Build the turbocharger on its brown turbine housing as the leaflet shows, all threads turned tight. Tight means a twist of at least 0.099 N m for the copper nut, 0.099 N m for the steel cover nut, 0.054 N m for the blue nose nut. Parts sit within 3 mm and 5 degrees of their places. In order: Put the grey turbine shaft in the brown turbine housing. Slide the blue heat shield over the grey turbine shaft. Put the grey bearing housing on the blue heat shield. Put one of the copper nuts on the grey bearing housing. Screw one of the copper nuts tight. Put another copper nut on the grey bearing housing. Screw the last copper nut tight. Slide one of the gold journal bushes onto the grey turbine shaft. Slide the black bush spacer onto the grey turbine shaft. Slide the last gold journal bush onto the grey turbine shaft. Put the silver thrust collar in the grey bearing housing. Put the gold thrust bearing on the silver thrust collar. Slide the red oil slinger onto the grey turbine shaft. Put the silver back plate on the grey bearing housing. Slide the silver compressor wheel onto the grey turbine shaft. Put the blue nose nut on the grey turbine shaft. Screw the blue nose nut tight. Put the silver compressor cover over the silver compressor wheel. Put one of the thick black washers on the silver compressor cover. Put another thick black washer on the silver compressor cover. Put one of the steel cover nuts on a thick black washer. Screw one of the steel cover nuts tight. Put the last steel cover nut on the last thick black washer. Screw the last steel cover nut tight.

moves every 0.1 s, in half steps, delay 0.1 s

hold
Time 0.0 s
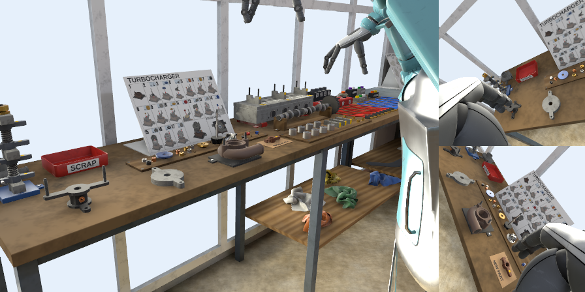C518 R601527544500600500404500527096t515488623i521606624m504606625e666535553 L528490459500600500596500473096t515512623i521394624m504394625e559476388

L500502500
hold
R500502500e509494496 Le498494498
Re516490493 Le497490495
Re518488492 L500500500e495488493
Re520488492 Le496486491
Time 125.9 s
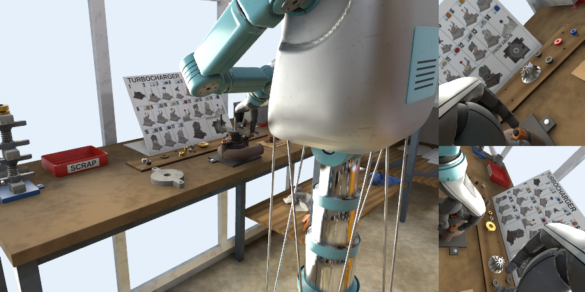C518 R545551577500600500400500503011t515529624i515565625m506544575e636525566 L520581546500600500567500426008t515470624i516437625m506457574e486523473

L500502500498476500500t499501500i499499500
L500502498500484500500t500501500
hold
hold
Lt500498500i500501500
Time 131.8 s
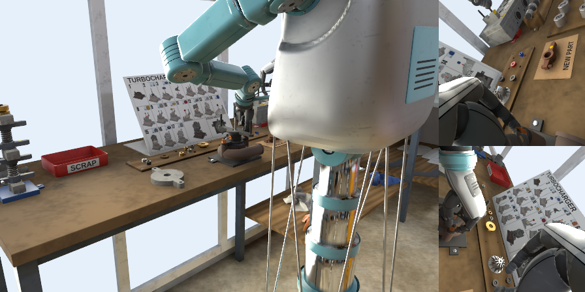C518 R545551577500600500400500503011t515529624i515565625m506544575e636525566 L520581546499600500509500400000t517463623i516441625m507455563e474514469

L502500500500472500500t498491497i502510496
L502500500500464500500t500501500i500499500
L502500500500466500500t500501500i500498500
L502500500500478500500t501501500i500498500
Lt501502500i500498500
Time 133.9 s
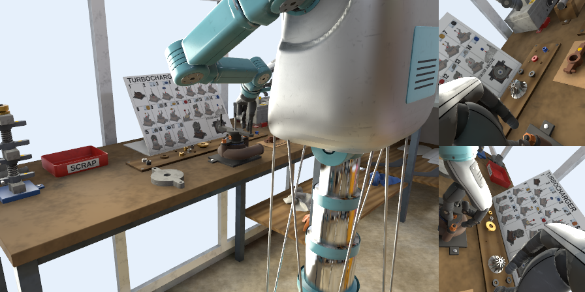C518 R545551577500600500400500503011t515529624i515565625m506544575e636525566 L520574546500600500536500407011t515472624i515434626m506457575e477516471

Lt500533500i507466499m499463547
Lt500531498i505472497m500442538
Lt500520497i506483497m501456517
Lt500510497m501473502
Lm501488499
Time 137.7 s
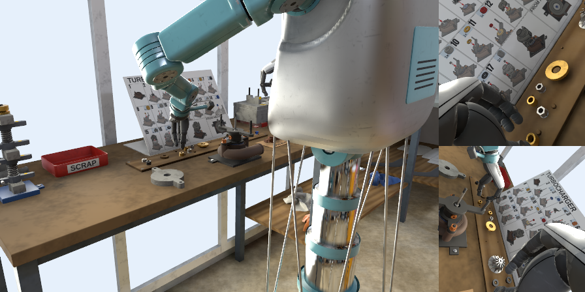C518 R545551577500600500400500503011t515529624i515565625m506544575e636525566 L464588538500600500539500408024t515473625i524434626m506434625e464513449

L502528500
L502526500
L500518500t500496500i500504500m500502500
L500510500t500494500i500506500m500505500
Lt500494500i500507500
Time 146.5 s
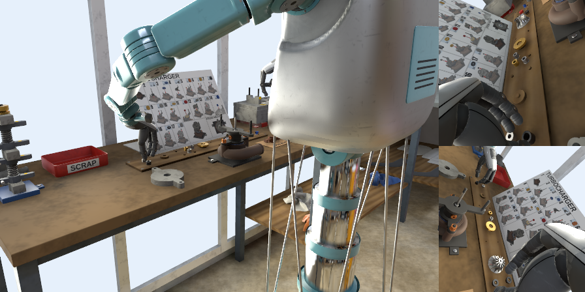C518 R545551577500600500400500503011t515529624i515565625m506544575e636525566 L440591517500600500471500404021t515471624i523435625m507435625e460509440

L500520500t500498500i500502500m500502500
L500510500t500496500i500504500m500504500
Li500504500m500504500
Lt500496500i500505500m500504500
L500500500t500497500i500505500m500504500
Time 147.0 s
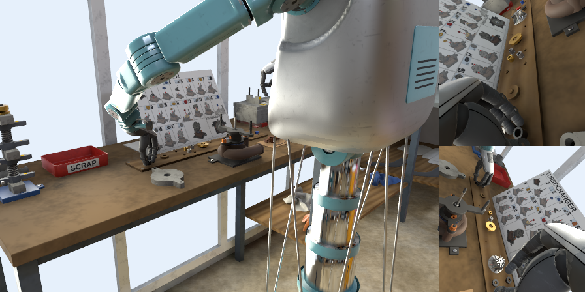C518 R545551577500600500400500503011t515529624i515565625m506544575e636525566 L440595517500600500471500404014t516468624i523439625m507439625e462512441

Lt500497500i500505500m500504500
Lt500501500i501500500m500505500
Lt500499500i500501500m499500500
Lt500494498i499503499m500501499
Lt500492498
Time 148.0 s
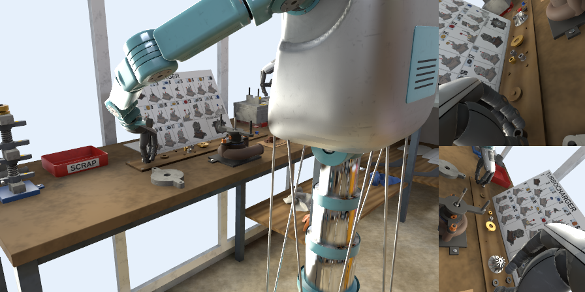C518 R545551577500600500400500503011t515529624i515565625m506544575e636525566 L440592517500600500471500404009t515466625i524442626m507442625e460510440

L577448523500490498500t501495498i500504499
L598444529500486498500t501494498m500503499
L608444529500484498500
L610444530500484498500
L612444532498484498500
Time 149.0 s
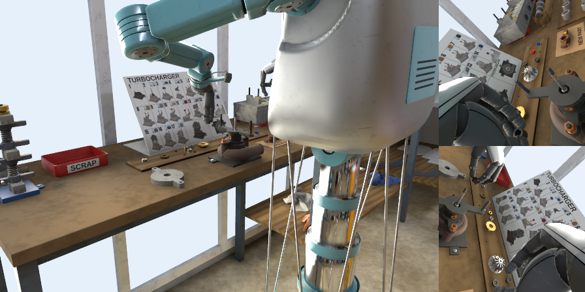C518 R545551577500600500400500503011t515529624i515565625m506544575e636525566 L491563531500600500496500400009t515466624i524443626m507442625e456499444

L583460524500488498500e521506564
L560476517500490500500e520502551
L531496509
L512514503
L502516498
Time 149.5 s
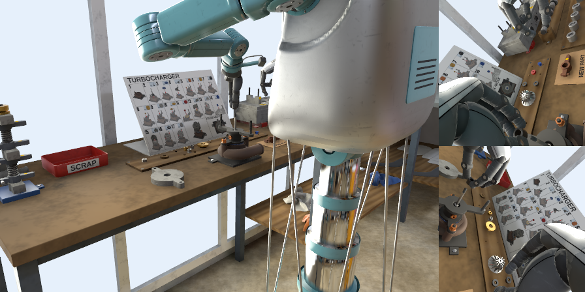C518 R545551577500600500400500503011t515529624i515565625m506544575e636525566 L510554537500600500506500400009t515466624i524443626m507442625e461501458

hold
hold
hold
L500506500502500500500
L502510500
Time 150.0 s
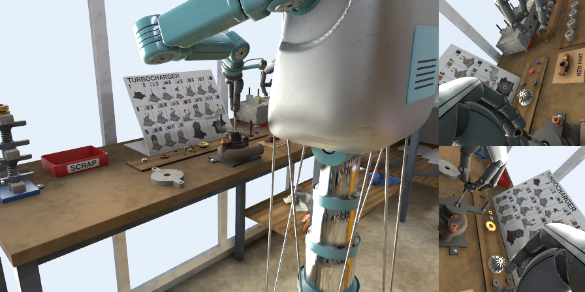C518 R545551577500600500400500503011t515529624i515565625m506544575e636525566 L510556537500600501505501400009t515466624i524443626m507442625e462503458

L502518500
L502524500
L500538500
L500548500
L500548498
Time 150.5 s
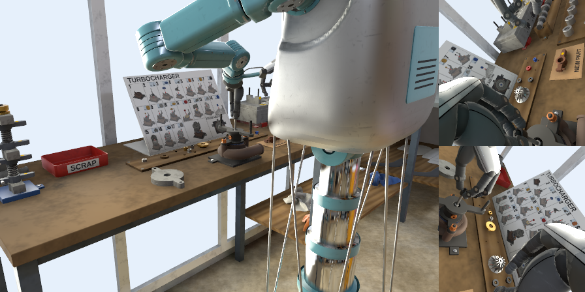C518 R545551577500600500400500503011t515529624i515565625m506544575e636525566 L510563537500600501505501400009t515466624i524443626m507442625e463506457

L500540498
L500530500502500502500
L500520500
Lt502494499
L500502500t502495499
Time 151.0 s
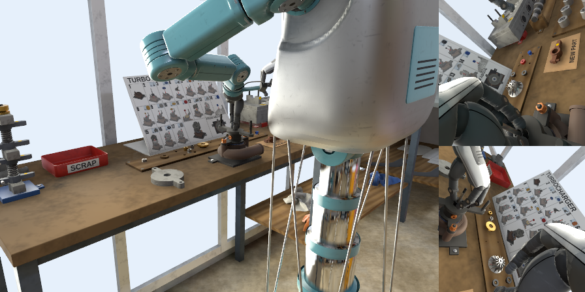C518 R545551577500600500400500503011t515529624i515565625m506544575e636525566 L510572537499600502505502400009t515466624i524443626m507442625e466511456

Lt500498500i500501500m500501500
Lt499500500i500499500m500499500
Lt499501500i500499500m500498500
Lt500502500i500498500m500498500
Lt500503500i500498500m500497500
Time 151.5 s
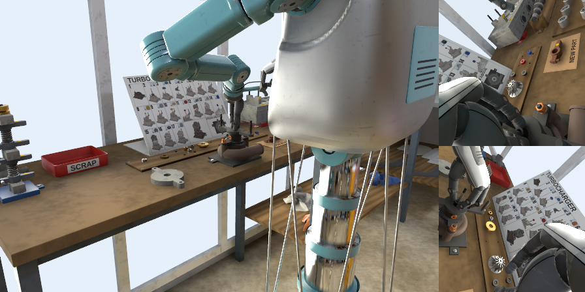C518 R545551577500600500400500503011t515529624i515565625m506544575e636525566 L510572537499600502505502400011t515467625i525441626m507440625e466511456

Lt500505500i500496500m500496500
Lt500505500
Lt500505500
hold
hold
hold
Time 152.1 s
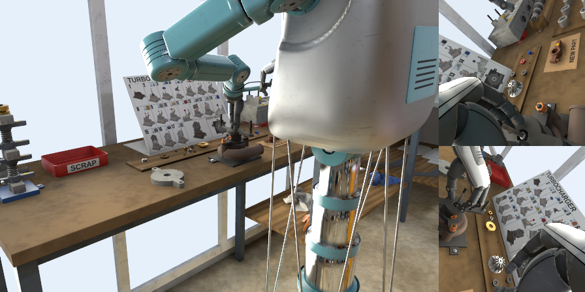C518 R545551577500600500400500503011t515529624i515565625m506544575e636525566 L510572537499600502505502400022t515473624i525437626m507436625e466511456

Lt500501500
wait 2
L500486500t500500499e495488505
L500470500e490480506
L500456502t500497500i499498500e489476506
L500448500e489472506
L495442503500496500500i499499499
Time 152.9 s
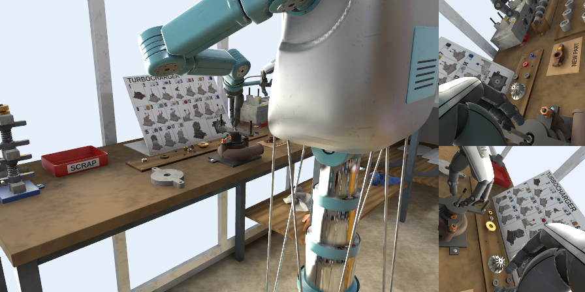C518 R545551577500600500400500503011t515529624i515565625m506544575e636525566 L510566537499600502505502400021t515473624i525436626m507436625e464508457

L487446505500488500500t500501500i500498499m500497500
L465468513498472500500
L444490523498456498500
L435510525500448498500
L436522523500446500500e513514515
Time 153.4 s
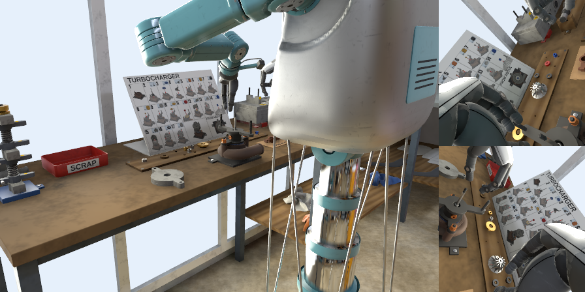C518 R545551577500600500400500503011t515529624i515565625m506544575e636525566 L503556540499600501525501403024t515472624i524434625m507434625e463504459

L438530523500446502500
L440538524500446502500
L442542522500446500500
L442542522500446500500
L442542522500446500500
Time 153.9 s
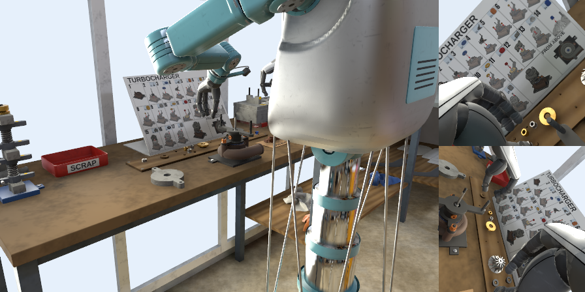C518 R545551577500600500400500503011t515529624i515565625m506544575e636525566 L487564546500600500569500427024t515473624i524434625m507433625e468510464

L442544522500446500500e535514536
L444546521502446502500e538512541
L447548519502448502500
L453552519500452500500
L462554516500460500500
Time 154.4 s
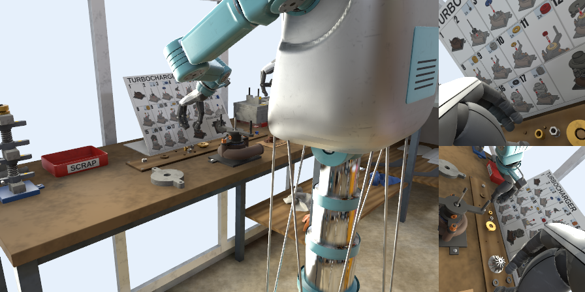C518 R545551577500600500400500503011t515529624i515565625m506544575e636526566 L471577552500600500595500470024t515473624i524434625m507433625e478514474

L480550508502478502500
L493538503
L500520500502500500500
L500506500
L502500502500500500500
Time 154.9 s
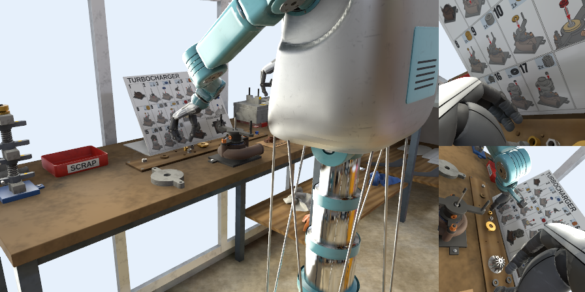C518 R545551577500600500400500503011t515529624i515565625m506544575e636525566 L466588553500600500599500489024t515473624i524434625m507433625e488517481

hold
L500500500
hold
L502508498
L504518499
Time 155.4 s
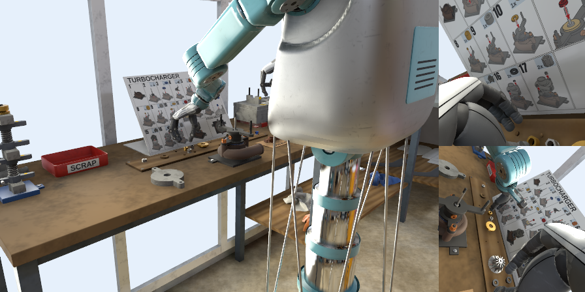C518 R545551577500600500400500503011t515529624i515565625m506544575e636525566 L466588554500600500599500489024t515473624i524434625m507433625e488517481

L506526499
L504528501
L502524500
L502518500t500498500i500502500m500503500
L500510498t500496500i500504500m500505500
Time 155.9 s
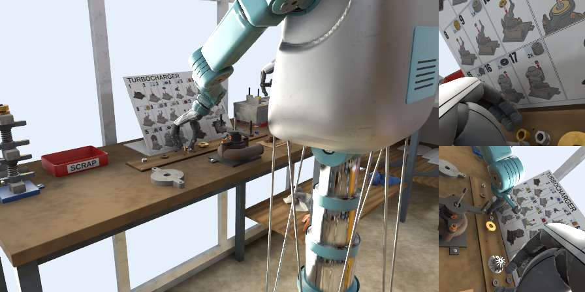C518 R545551577500600500400500503011t515529624i515565625m506544575e636525566 L467594554500600500599500489024t515473624i524434625m507433625e492518482

Lm500505500
Lt500496500i500504500m500505500
Li500504500m500505500
Lt500497500i500504500m500506500
Lt500497500i500504500m500506499
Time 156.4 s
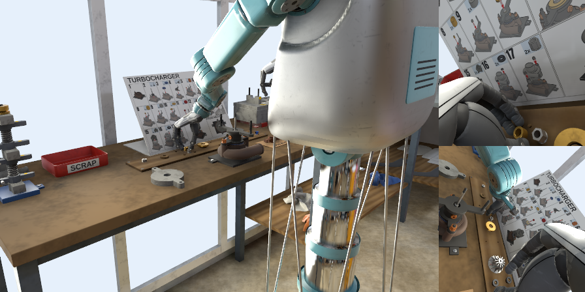C518 R545551577500600500400500503011t515529624i515565625m506544575e636525566 L467595553500600500599500489013t515468624i524439625m507440626e493519482

Lt500501500i500505500m500503499
Lt500499500i499500500
Lt500495498i499501499m499502499
L500498500t501492498
L500488500t500494499
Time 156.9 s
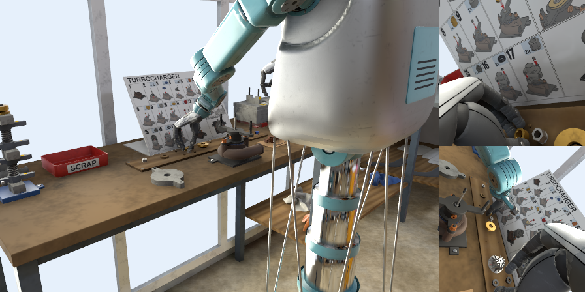C518 R545551577500600500400500503011t515529624i515565625m506544575e636525566 L467595553500600500599500489010t515468624i524441625m507444625e493519482

L500472500500502500500t500496499
L509456498500514500500i500503499e456488476
L520444494500526500500
L529438488500540500500
L538434486498548500500t500495499m500503499
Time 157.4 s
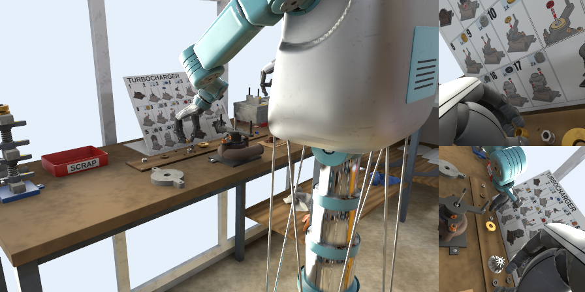C518 R545551577500600500400500503011t515529624i515565625m506544575e636525566 L469586553500600500598501479009t516467624i524441625m506444625e484517477

L543434483498552500500
L547436481500554498500i499503499e448472458
L551440480500554498500e455468464
L553442481498552500500t499494498
L558446480498552500500
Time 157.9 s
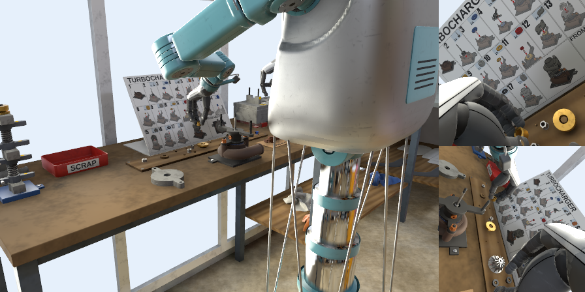C518 R545551577500600500400500503011t515529624i515565625m506544575e636525566 L481569548500600501577501436008t516466624i524441625m506444625e470511465

L560450478498554498500
L560450476500554498500
L560454476500552498500e477468485
L564466477498552500500
L567482475498550500500
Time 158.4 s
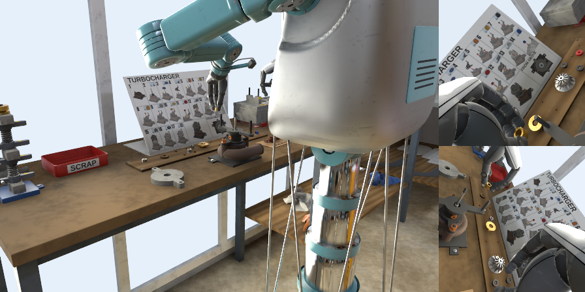C518 R545551577500600500400500503011t515529624i515565625m506544575e636525566 L497555542500600501538501407008t515466624i524441625m506444625e463504459

L558496478500542498500
L542504485500530498500
L524514491498516500500
L509520498
L502514500
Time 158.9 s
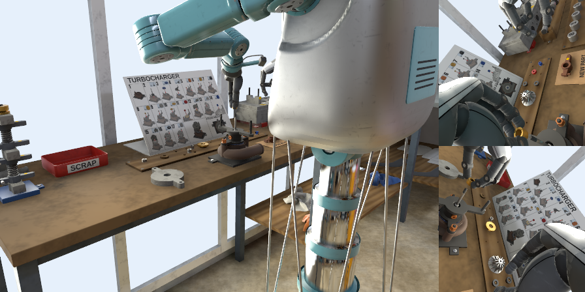C518 R545551577500600500400500503011t515529624i515565625m506544575e636525566 L510554537500600500506500400008t515466624i524441625m506444625e462502458

L500506500
hold
hold
L500504502502500502500
L502510502503500505500
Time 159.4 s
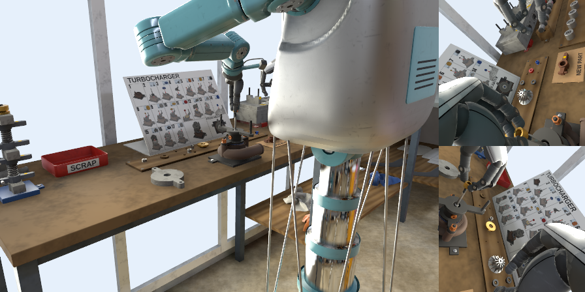C518 R545551577500600500400500503011t515529624i515565625m506544575e636525566 L510556537500600500505500400008t515466624i524441625m506444625e462503458

L502516500
L500522500
L498536500
L500550500
L500550500e511520498
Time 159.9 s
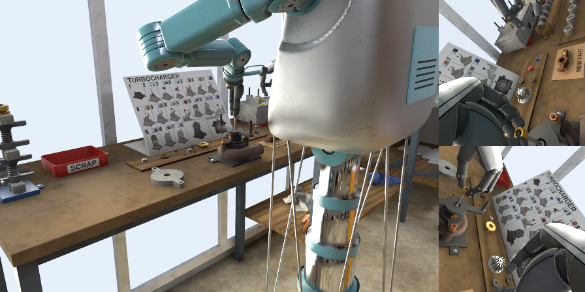C518 R545551577500600500400500503011t515529624i515565625m506544575e636525566 L510562537498600501505501400008t515466624i524441625m506444625e464507458

L500544500
L500532500
L500520500
L500508500
Lt500496499
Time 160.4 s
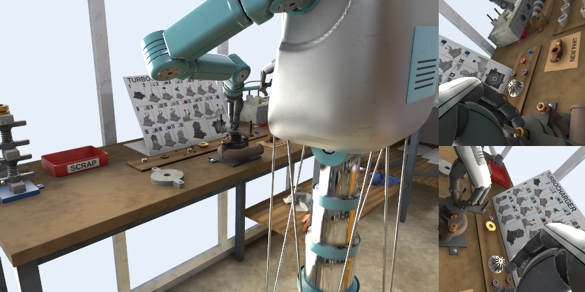C518 R545551577500600500400500503011t515529624i515565625m506544575e636525566 L510572537498600501505501400008t515466624i524441625m506444625e466511457

L500502500t500499500i500501500m500501500
Lt500501500i500499500m500499500
Lt500501500i500498500m500498500
Lt500502500i500498500m500498500
Lt500503500i500497500m500497500
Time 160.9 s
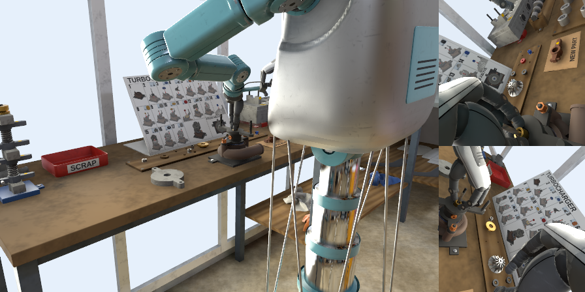C518 R545551577500600500400500503011t515529624i515565625m506544575e636525566 L510572537498600501505501400010t515467624i524440625m506443626e466511457

Lt500504500i500497500m500497500
Lt500504500
Lt500504500
hold
Lt500503500i500499500
hold
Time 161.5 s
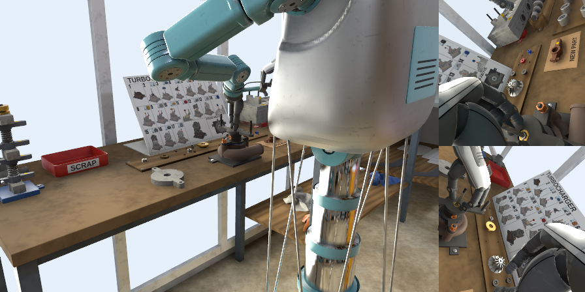C518 R545551577500600500400500503011t515529624i515565625m506544575e636525566 L510572537498600501505501400019t515472623i524437625m506440626e466511457

hold
Lt500500501
Lt501501501m500496500
L500498500t501500500m500497499
L500486500t501498501m500497500
L500470500
L500454500t500498500
L498446500
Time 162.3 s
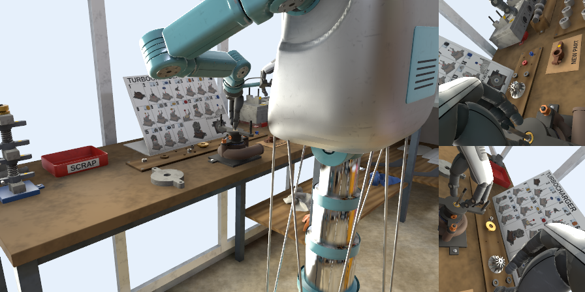C518 R545551577500600500400500503011t515529624i515565625m506544575e636525566 L510566537498600501505501400020t515471625i524436625m506436625e465509457

L492446498e485466505
L478454497t500502500i500498501m500498500
L444484492
L411518485i500498500
L388538480
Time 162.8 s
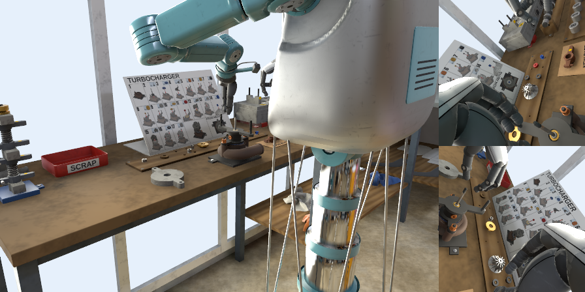C518 R545551577500600500400500503011t515529624i515565625m506544575e636525566 L502558536497600501505501400022t515472624i524434626m506434625e460503454

L378544478498500498500
L374544477e483480447
L374542477e486478458
L374542477500500498500e492482472
L376544479e495488487
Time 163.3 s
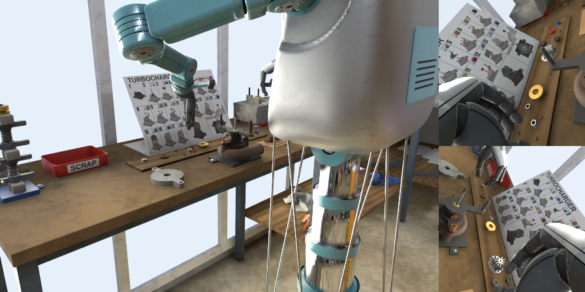C518 R545551577500600500400500503011t515529624i515565625m506544575e636525566 L466571529500600500505500400023t515472624i524434625m506434625e455498438

L376544479
L378544478500500500500
L394544481
L421546487500500500500
L457544491
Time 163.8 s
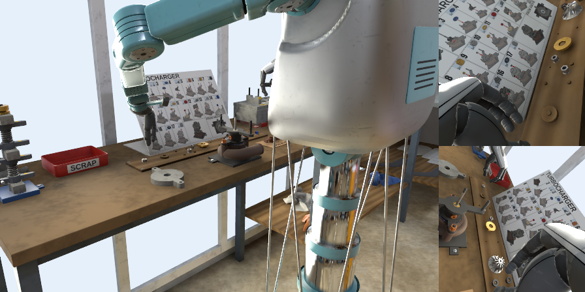C518 R545551577500600500400500503011t515529624i515565625m506544575e636526566 L438582524500600500506500400023t515472624i524434625m506434625e456499439

L486536497
L498522500
hold
hold
hold
L502508500
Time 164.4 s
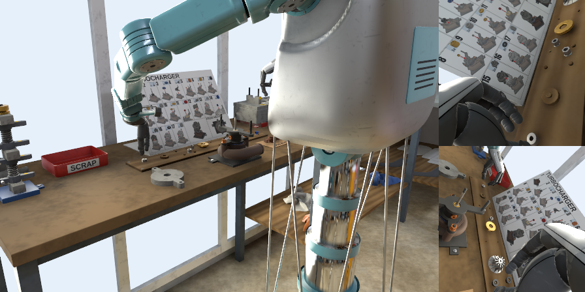C518 R545551577500600500400500503011t515529624i515565625m506544575e636525566 L435588524500600500505500400023t515472624i524434625m506434625e458506442

L502518500
L502526500
L502528500
L502526500
L502520500t500497500i500502500m500503500
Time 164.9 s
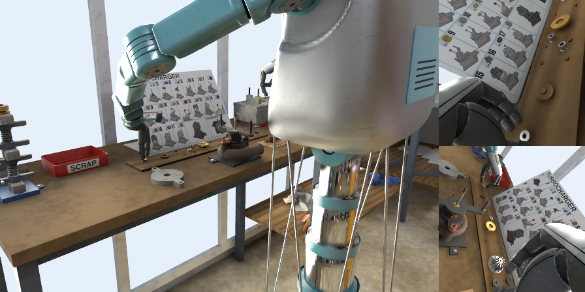C518 R545551577500600500400500503011t515529624i515565625m506544575e636526566 L435593524500600500505500400023t515472624i524434625m506434625e460509444

L500510500t500495500i500504500m500505500
Li500504500m500505500
Lt500495500i500505500m500506500
L500502500t500495500i500505500m500506500
Lt500495500i500505500m500506500
